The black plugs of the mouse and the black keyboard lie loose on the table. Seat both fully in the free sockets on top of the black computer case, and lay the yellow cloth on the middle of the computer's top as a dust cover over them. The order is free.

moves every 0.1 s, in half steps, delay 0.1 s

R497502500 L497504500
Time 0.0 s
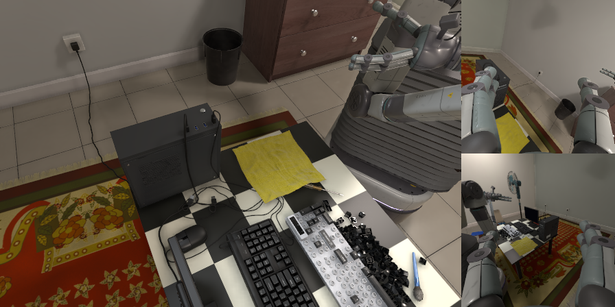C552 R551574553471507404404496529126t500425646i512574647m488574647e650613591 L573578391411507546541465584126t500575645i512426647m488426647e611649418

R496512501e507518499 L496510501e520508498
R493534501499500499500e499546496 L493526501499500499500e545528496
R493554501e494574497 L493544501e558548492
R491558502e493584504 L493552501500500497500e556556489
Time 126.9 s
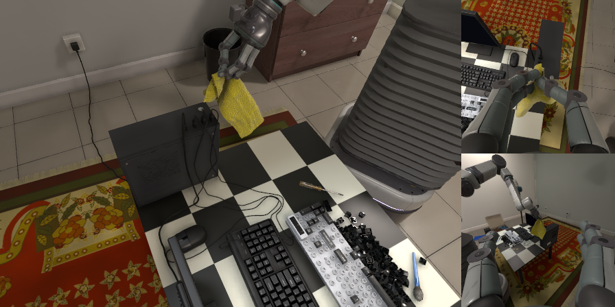C552 R551546553472507404404497528126t500425646i512574647m488574647e649574574 L499606393448578467446500584000t500506643i512495646m488494645e572494360

L436522472
L437524474
L437530474
L437532474
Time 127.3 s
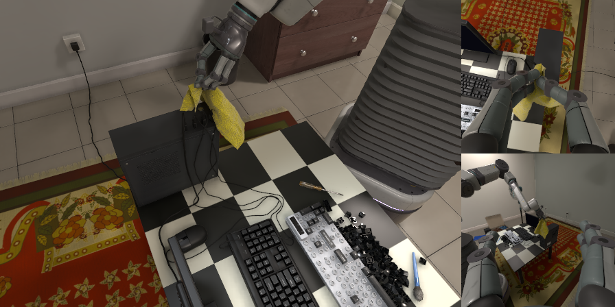C552 R551546553471507404404497528126t500425646i512574647m488574647e649574574 L486610387448578466446500584000t500506643i512495646m488494645e569500360

L437532474t500492497i500510496m500508497
L437532474t500493497i500509496m500507497
L439534475t500492496i500510495m500508497
L440538476
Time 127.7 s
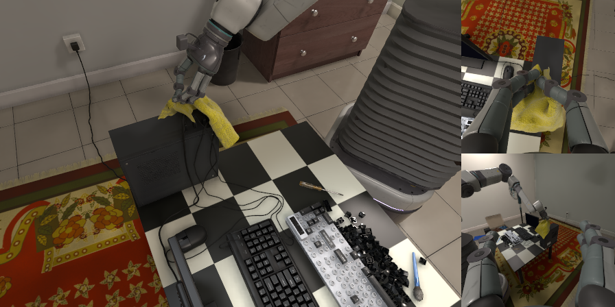C552 R551546553471507404404497528126t500425646i512574647m488574647e649574574 L474616381448578466446500584000t500506643i512495646m488494645e564507363

L443540477t500489495i500513494m500510496
L444544475t500486493i500514493m500512494
L444548475t500484491i500516491m500514493
L450550478t500482489i500519490m500516492
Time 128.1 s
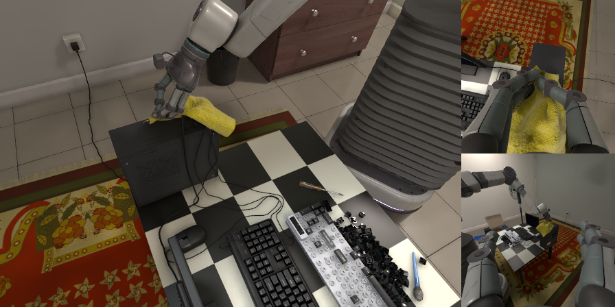C552 R551546553471507404404497528126t500425646i512574647m488574647e650574574 L462624376448578467446500584000t500505643i512495646m488494645e557513371

L455554481t500479488i500520489m500518491
L472550488
L485542492t500480488i500520489
L492526497t500485491i500516492m500514493
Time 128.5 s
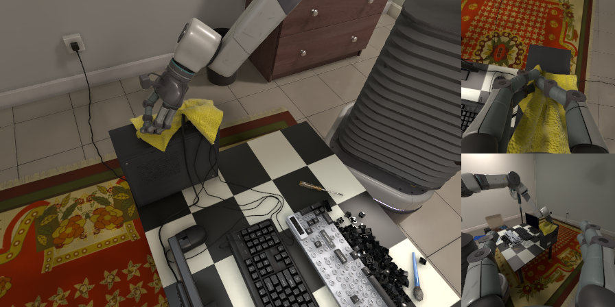C552 R551546553471507404404497528126t500425646i512574647m488574647e650574574 L455634373448578467446500584000t500505643i512495646m488494645e551522380

Lt500490495i500512495m500509496
L496506498t500493497i500509496m500507497
hold
hold
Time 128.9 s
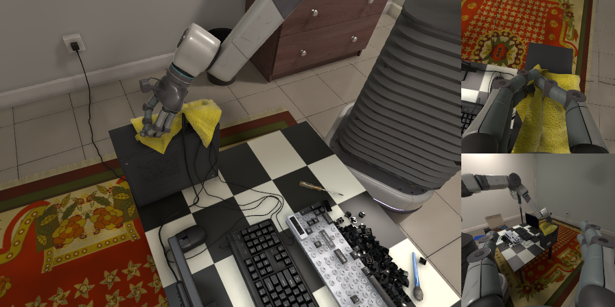C552 R551546553471507404404497528126t500425646i512574647m488574647e650574574 L455636373447578467446499584000t500505643i512495647m488494646e550524382

hold
Li500510496
hold
L493504498
hold
Lt500492496i500510495
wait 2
L496506498t500496498i500506497m500504498
Lt500511502i500490500m500490501
Lt500527502i500475500m500474501
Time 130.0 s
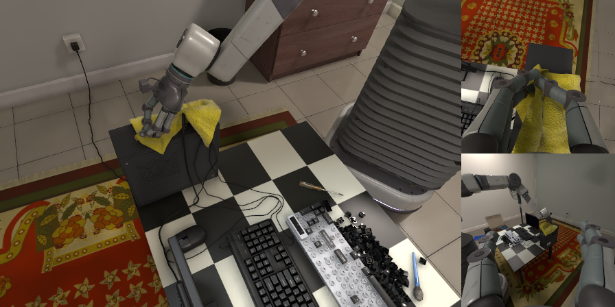C552 R551546553472507404404497528126t500425646i512574647m488574647e650574574 L455636373447578467446499584000t500506643i512495647m488494646e550524382

Lt500528502i500470500
Lt500525500i500474500m500475500
Lt500514500
Lt500507500
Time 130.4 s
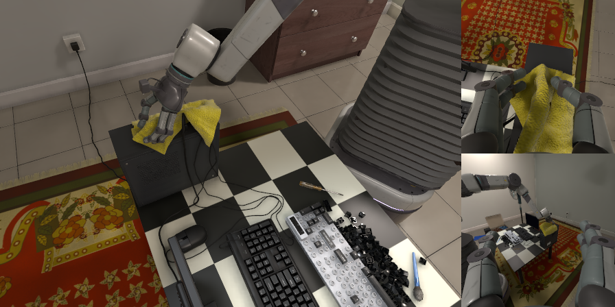C552 R551546553472507404404497528126t500425646i512574647m488574647e650574574 L455636373447578467446499584045t500532646i512469647m488470647e550524382

Li500497500m500497500
hold
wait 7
L492494497
L487472495e506462492
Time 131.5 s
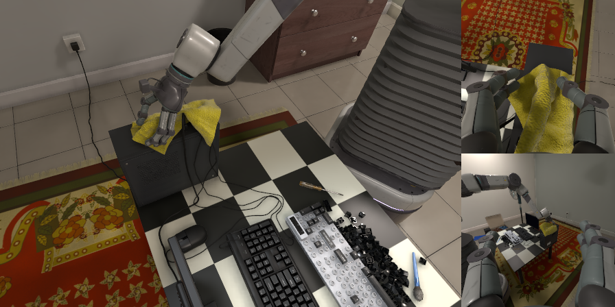C552 R551546553472507404404497528126t500425646i512574647m488574647e650574574 L455636373447578467446499584059t500539646i512462647m488462647e550524382

L488448492e512440489
L493430493499500501500
L505420490497500503500
L517416489496500504500
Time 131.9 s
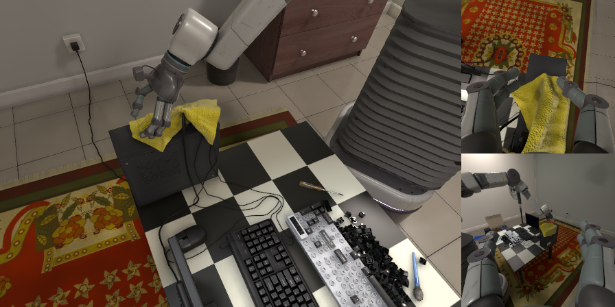C552 R551546553472507404404497528126t500425646i512574647m488574647e650574574 L453625372447578466446499584059t500539646i512462647m488462647e552516381

L524416491494500505500
L529416493494500505500
L527424494497500506500
L524432494497500506500
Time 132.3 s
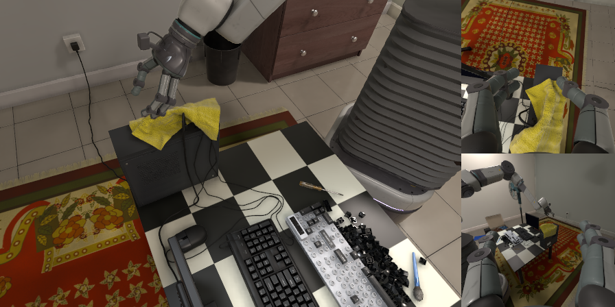C552 R551546553472507404404497528126t500425646i512574647m488574647e650574574 L459606370444574464446500584059t500539646i512462647m488462647e560503371

L519446494496498504500
L513458496496498504500
L507474499
L501492499
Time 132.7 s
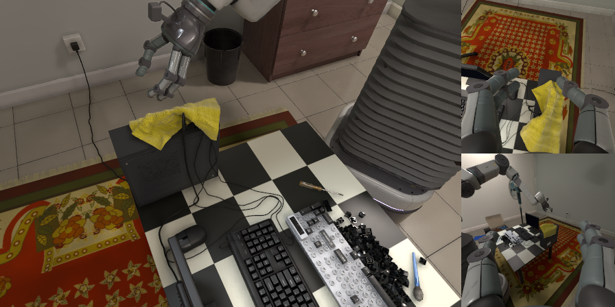C552 R551546553472507404404497528126t500425646i512574647m488574647e649574574 L464593369441571462446500584059t500539646i512462647m488462647e568494366

L496502498
hold
hold
hold
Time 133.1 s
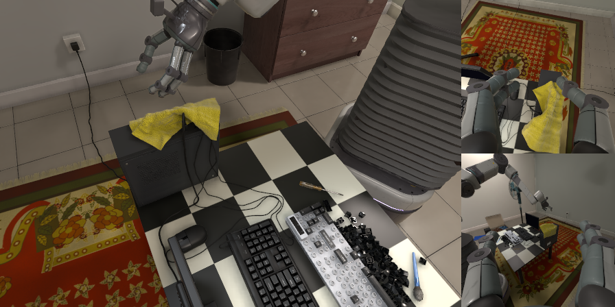C552 R551546553472507404404497528126t500425646i512574647m488574647e649574574 L465592369441571462446500584059t500539646i512462647m488462647e568492366

hold
L494504503
L493504504
L494504503e510490493
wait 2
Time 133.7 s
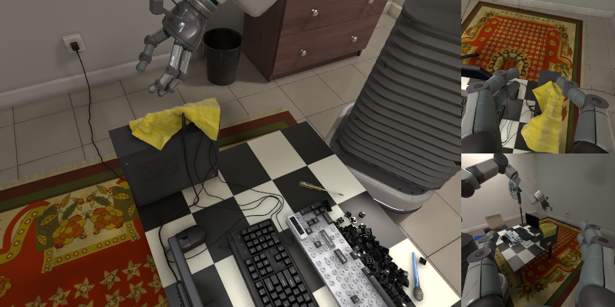C552 R551546553471507404404497528126t500425646i512574647m488574647e650574574 L465591369441571462446500584059t500539646i512462647m488462647e568492366

L487528507499504496500
L478550515497508494500
L472570520496510493500
L468576521496510493500
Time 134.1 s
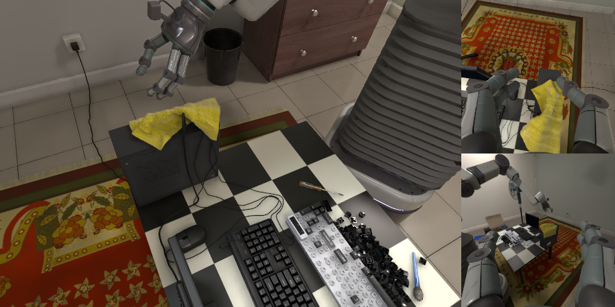C552 R551546553471507404404497528126t500425646i512574647m488574647e650574574 L463596371441572463448502585059t500539646i512462647m488462647e565496367

L468582521498512491500
L468582521498512491500
L468582521498512491500
L468582521497512494500
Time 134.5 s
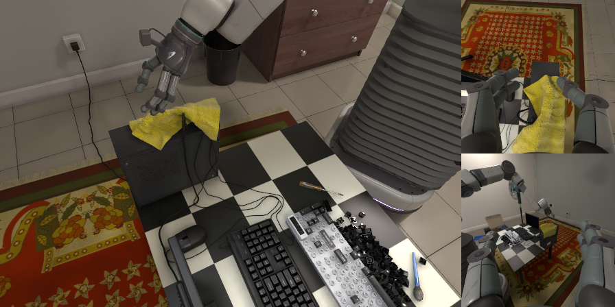C552 R551546553472507404404497528126t500425646i512574647m488574647e650574574 L457612375443574465455507589059t500539646i512462647m488462647e557506375

L472582517497510494500
L478580512497508494500
L486570508
L493558501
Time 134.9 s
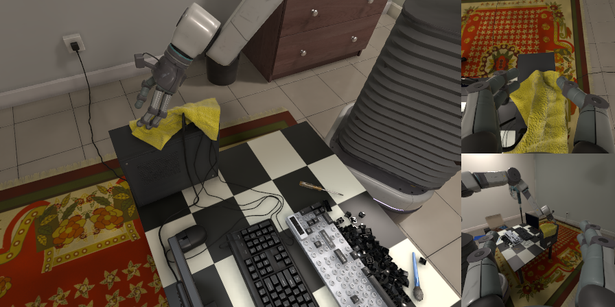C552 R551546553471507404404497528126t500425646i512574647m488574647e650574574 L452629379444576468462511592059t500539646i512462647m488462647e549518386

L496540498
L496524498
L496518498
L496516498e498490504
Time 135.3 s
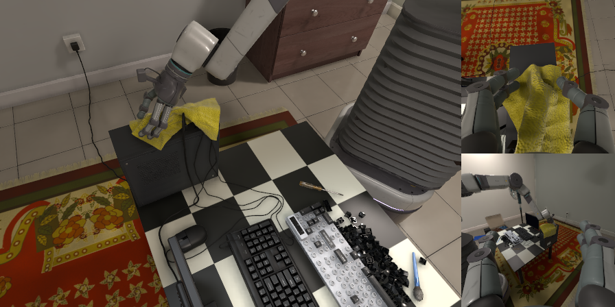C552 R551546553472507404404497528126t500425646i512574647m488574647e650574574 L452637380444576468463511592059t500539646i512462647m488462647e548524389

hold
hold
hold
hold
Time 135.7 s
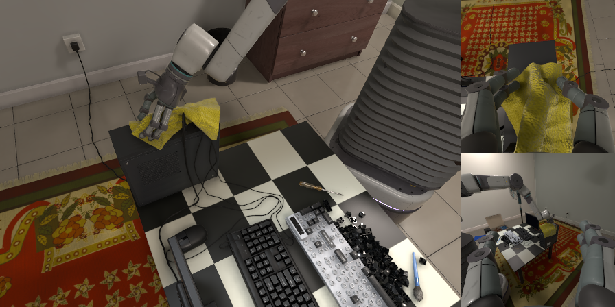C552 R551546553472507404404497528126t500425646i512574647m488574647e650574574 L452638380444576468463511592060t500539646i512462647m488462647e547525391

hold
hold
L496506498
L496508496
hold
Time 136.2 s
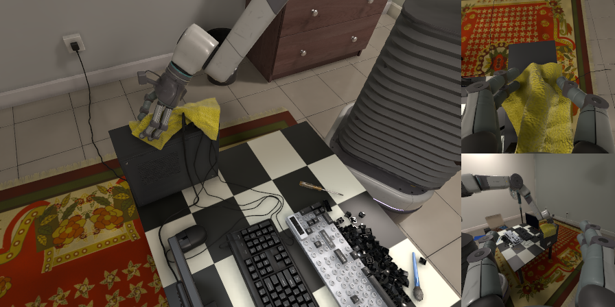C552 R551546553472507404404497528126t500425646i512574647m488574647e650574574 L452638380444576468463511592059t500539646i512462647m488462647e547525391

hold
Lm500499500
hold
Lt500497500i500503500m500502500
L496508498500502497500t500495500i500505500m500505500
L496508498499504499500
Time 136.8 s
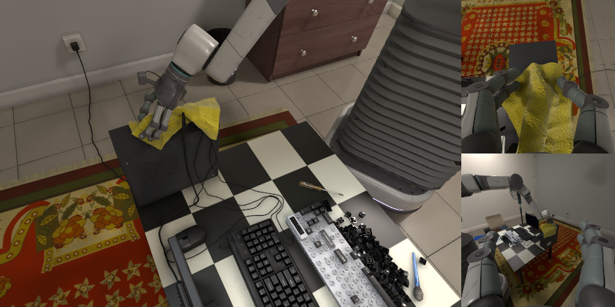C552 R551546553472507404404497528126t500425646i512574647m488574647e649574574 L452638380444576468463511592058t500539646i512463647m488463646e547525391

L496508498499504499500t500495500i500505500
L496508498497502497500t500495500i500505500m500505500
L496508498497502497500t500499500i500505500
L497508497497504497500i500505500m500505500
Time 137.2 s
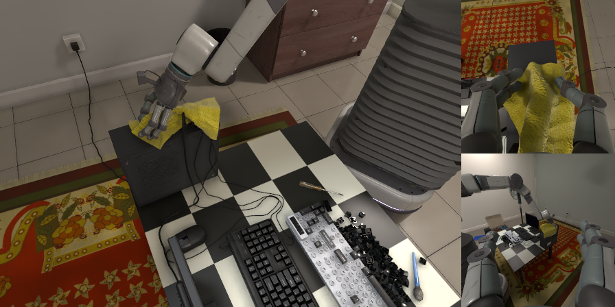C552 R551546553472507404404497528126t500425646i512574647m488574647e649574574 L452638380444577469465513593049t500535646i512469647m488467646e547525391

L497508497497504497500t500501500i500505500m500505500
L497508497496504498500i500505500m500505500
L496508498494506497500i500505500m500505500
L496508498494506497500i500505500m500505500
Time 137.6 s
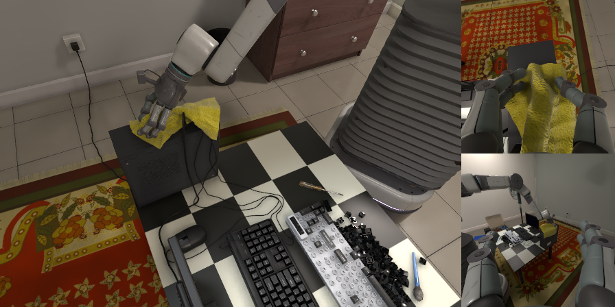C552 R551546553472507404404497528126t500425646i512574647m488574647e649574574 L452638380443576469468515594045t500536646i512474647m488473646e547525391

L497510500496504496500i500505500m500504500
L497510497497502497500i500505500m500504500
Li500505500m500504500
Lt500501500i500505500m500504500
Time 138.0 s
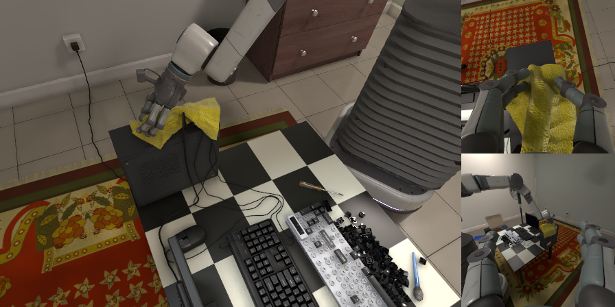C552 R551546553472507404404497528126t500425646i512574647m488574647e649574574 L451638380443576469471517594039t500535645i512480647m488478646e547524392

L497510497i500505500m500504500
Li500506500m500504500
Li500506500m500504500
Li500506500m500504500
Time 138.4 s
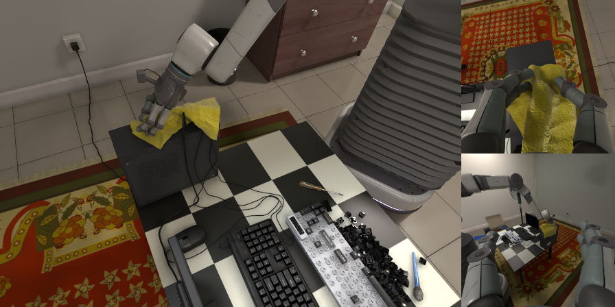C552 R551546553472507404404497528126t500425646i512574647m488574647e649574574 L452638380443576469471517594035t500536645i512486647m488482646e547524392

Li500506500m500505500
Li500506500m500505500
Li500506500m500505500
Li500506500m500506500
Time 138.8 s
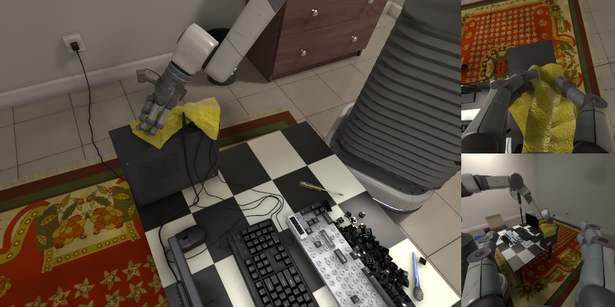C552 R551546553472507404404497528126t500425646i512574647m488574647e649574574 L452638379444576469471517594031t500537645i512492647m488484647e547524392

Li500506500
Li500505499m500507499
Lm500508499
hold
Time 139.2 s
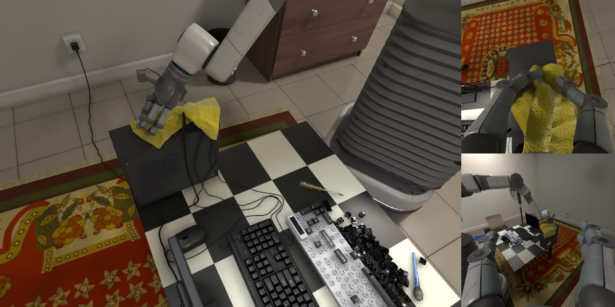C552 R551546553472507404404497528126t500425646i512574647m488574647e649574574 L452638379444576468471518594028t500537646i512499647m488485648e547524392

Li500501500m500508499
Lt500499500m500508499
Lm500509499
L496508498
L497506497500500500500m500510498
L497506497m500510498
Lt500499500m500509499
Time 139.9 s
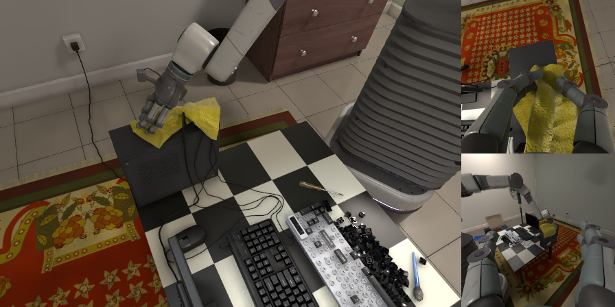C552 R551546553472507404404497528126t500425646i512574647m488574647e649574574 L452637379444576468471518594025t500538646i512500647m488491648e547524392

L496506498t500494499i500504498m500506497
Lt500482496i500512494m500512493
L494506500499504499500t500472492i500518490m500518489
L497506497494506497500t500470491i500517490m500517490
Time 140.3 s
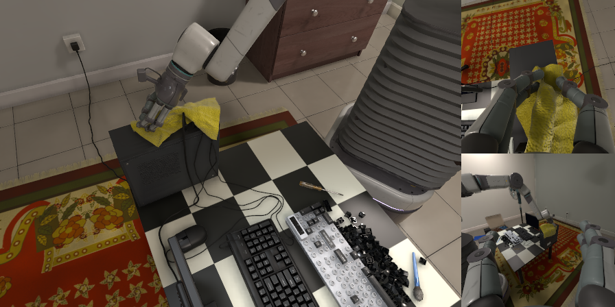C552 R551546553471507404404497528126t500425646i512574647m488574647e650574574 L452637380444576468471518594018t500537645i512503645m488500645e547524392

L499506493493506495500t500474491m500513493
L499504490493506495500t500478492i500505497m500508497
L499506487493506495500m500505499
L500506489493506495500
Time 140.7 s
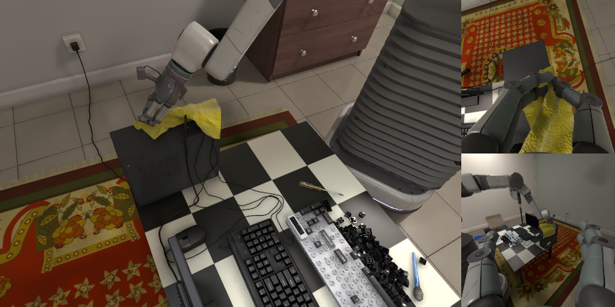C552 R551546553471507404404497528126t500425646i512574647m488574647e650574574 L452637381443576469476521595000t500525644i512514639m488514638e546523393

R497502500 L499508490492506497500t500478492
L499510493492506497500
L499510490494504497500
L500510489
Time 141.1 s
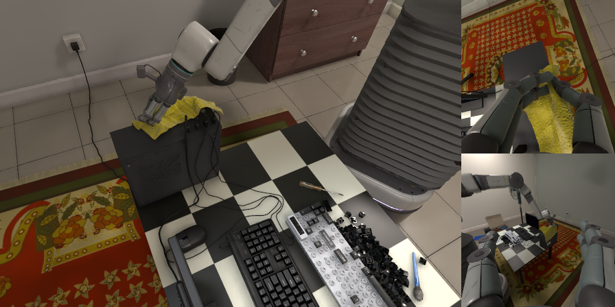C552 R551546553472507404404497528126t500425646i512574647m488574647e650574574 L452637381443576468481526595000t500525644i512514640m488514639e546523394

hold
hold
hold
hold
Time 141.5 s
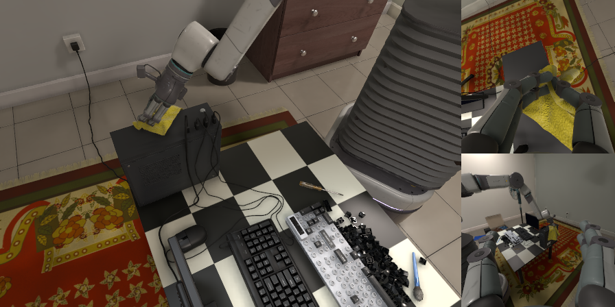C552 R551546553472507404404497528126t500425646i512574647m488574647e650574574 L452637381443576469482526595000t500525644i512513640m488514639e546523394

hold
hold
hold
hold
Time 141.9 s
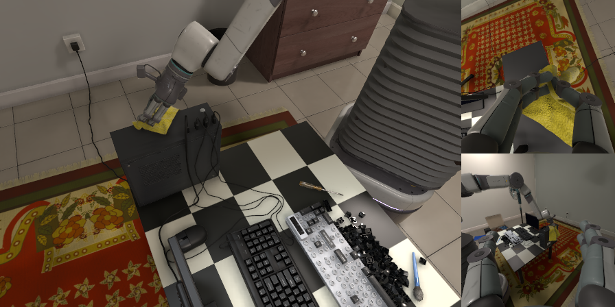C552 R551546553472507404404497528126t500425646i512574647m488574647e650574574 L452637381443576469482526595000t500525644i512513640m488514639e546523394

hold
hold
hold
hold
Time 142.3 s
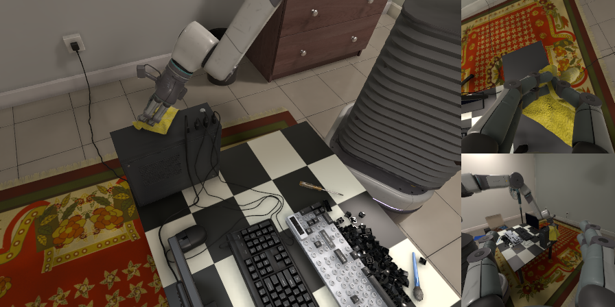C552 R551546553472507404404497528126t500425646i512574647m488574647e650574574 L452637381443576469482526595000t500525644i512513640m488514639e546523394

hold
hold
hold
hold
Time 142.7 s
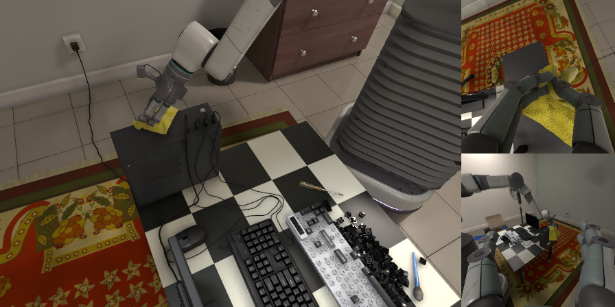C552 R551546553472507404404497528126t500425646i512574647m488574647e650574574 L452637381443576469482526595000t500525644i512513640m488514639e546523394

hold
hold
hold
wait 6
L497508497499500499500
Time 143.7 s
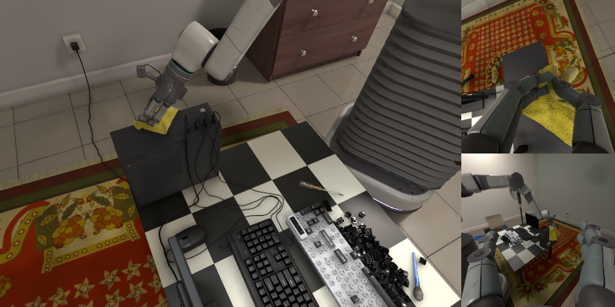C552 R551546553472507404404497528126t500425646i512574647m488574647e650574574 L452637381443576469482526595000t500525644i512513640m488514639e546523394

L494506503
L493506507
L491504508
L490504510t500478491m500505497
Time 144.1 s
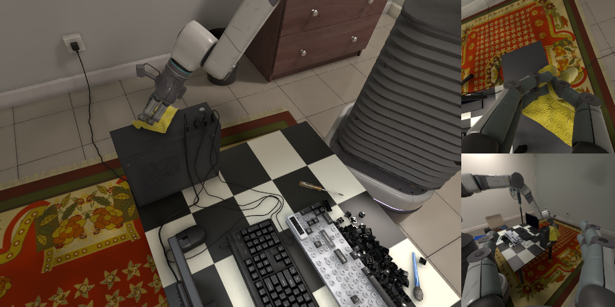C552 R551546553472507404404497528126t500425646i512574647m488574647e650574574 L451637382443576469482526595000t500524644i512513640m488514639e546523395

R497504500 L490504510
R496504498 L490504512t500484494i500503498m500502499
L490502512t500491497i500498501m500498502
L490500510t500494498i500496502m500496503
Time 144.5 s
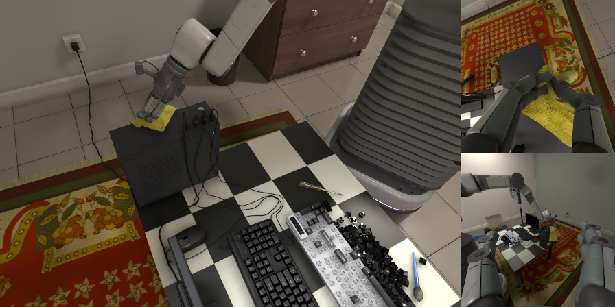C552 R551546553472507404404497528126t500425646i512574647m488574647e650574574 L450637385443576468483526595000t500524644i512512640m488513639e545523398

L490498507
L491494505
L494488505
L496482501
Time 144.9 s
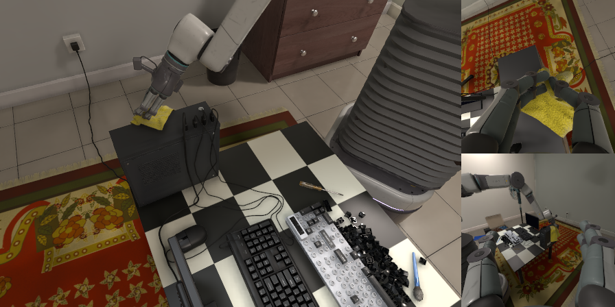C552 R551546553471507404404497528126t500425646i512574647m488574647e650574574 L449635386443576468483526595000t500522643i512509642m488509642e545523400

L496476498500500500500i500501500
L497468494e512452472
L499464493e512450472
L497476494e510458485
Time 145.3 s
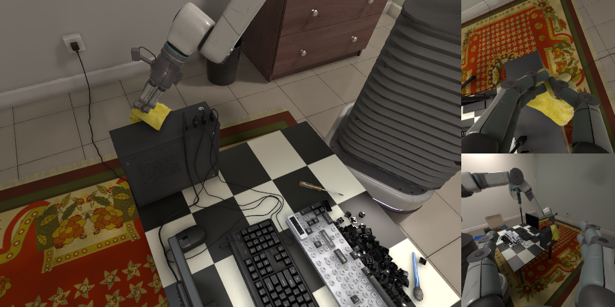C552 R551546553472507404404497528126t500425646i512574647m488574647e650574574 L449628386443576469483526595000t500521643i512508642m488509642e546517399

R496504501 L497494497e507472493
Le505482493
hold
R497502500
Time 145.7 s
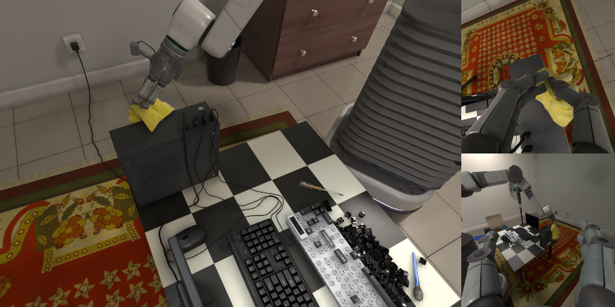C552 R551546553472507404404497528126t500425646i512574647m488574647e649574574 L450626386443576469483526595000t500521643i512508642m488509642e547514397

hold
hold
hold
hold
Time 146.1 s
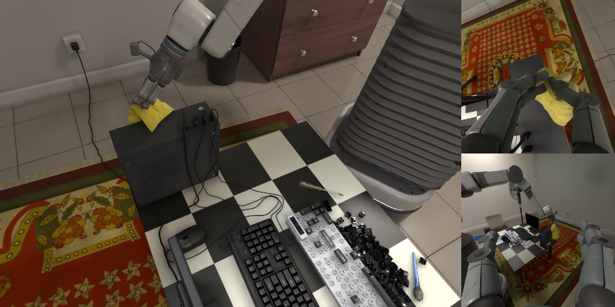C552 R551546553472507404404497528126t500425646i512574647m488574647e650574574 L450626385443576469483526595000t500521643i512508642m488509642e547514397

hold
hold
hold
hold
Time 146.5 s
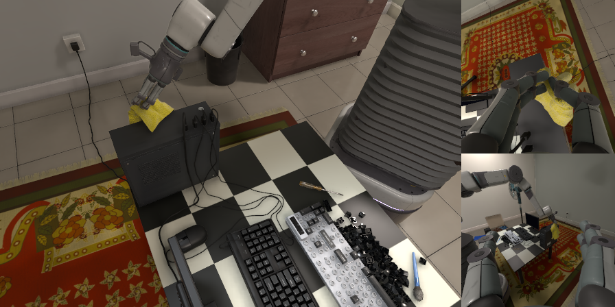C552 R551546553472507404404497528126t500425646i512574647m488574647e650574574 L449626385443576468483526595000t500521643i512508642m488509642e547514397

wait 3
L497482506507492505500
L502460511512484508500
L505442517515478510500
L508436517518474511500
